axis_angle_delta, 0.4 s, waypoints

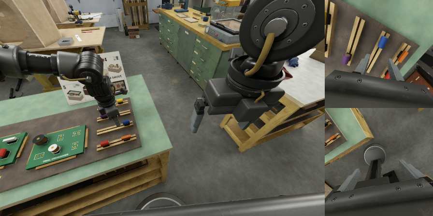R 277 -154 344, 0 0 -100, 0 -100 0, 110. L 501 197 100, 0 0 -100, -88 -48 0, 50. Base. Camera 129 -6 585, 66 -5 -75, -8 -100 0

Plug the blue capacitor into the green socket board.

right position: 0.0 0.0 0.0
left position: 1.5 -3.8 -0.6; rotation: -0.01 -0.03 -1.00 10.8
base: 0.0 0.0 0.0
